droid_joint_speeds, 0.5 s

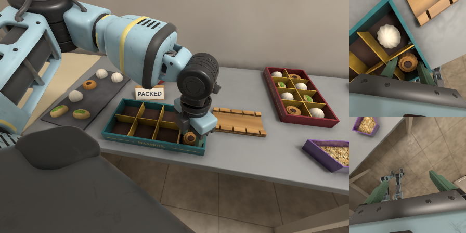R joints 157 65 -90 110 -62 115 -129, 396 -345 274, 0 0 -100, 0 -100 0, 110. L joints -43 140 69 119 97 -75 56, 437 161 22, 0 0 -100, -35 -94 0, 53. Torso joints 364. Base. Camera 194 46 404, 55 39 -74, 58 -81 0

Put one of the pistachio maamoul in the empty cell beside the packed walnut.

[0.00, 0.00, 0.00, 0.00, 0.00, 0.00, 0.00, 0.00, 0.10, -0.01, 0.04, 0.00, 0.12, -0.06, -0.03, 0.52, 0.000, 0.000, 0.000, 0.000]
